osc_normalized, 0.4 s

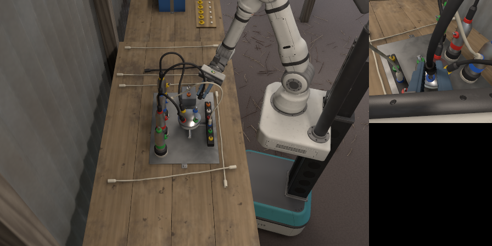R 440 123 1006, 25 86 -44, 96 -17 21, 17. Base. Camera 228 1122 2057, 18 -61 -77, -96 -28 0

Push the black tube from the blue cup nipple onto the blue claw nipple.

[0.040, 0.063, -0.175, 0.098, 0.079, 0.099, 0.99, 0.000, 0.000, 0.000]
